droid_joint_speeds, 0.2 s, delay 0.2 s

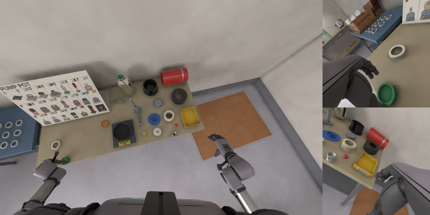R joints -53 35 131 7 -38 22, 230 -340 173, 0 0 -100, 99 15 0, 96, tips 15 -12 123, 26 105 124, 5 106 125, -16 106 122, -40 102 103. L joints -42 49 69 5 -37 116, 101 737 58, 0 0 -100, 0 -100 0, 70, tips 15 -4 124, 24 -89 126, 5 -89 125, -11 -40 66, -27 -38 59. Torso joints 558. Base. Camera 215 1 924, 35 1 -94, 2 -100 0

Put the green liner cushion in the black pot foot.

[0.02, -0.05, 0.01, 0.02, -0.02, -0.06, 0.00, 0.000, 0.000, 0.000, 0.000, 0.000, 0.000, 0.000, 0.000, 0.000, 0.000, 0.000, 0.000, 0.000, 0.000, 0.000, 0.34, -0.22, -0.39, -0.11, 0.15, -0.23, 0.28, 0.000, 0.000, 0.000, 0.000, 0.000, 0.000, 0.000, 0.000, 0.000, 0.000, 0.000, 0.000, 0.000, 0.000, 0.000, 0.001, 0.000, 0.000, 0.00]
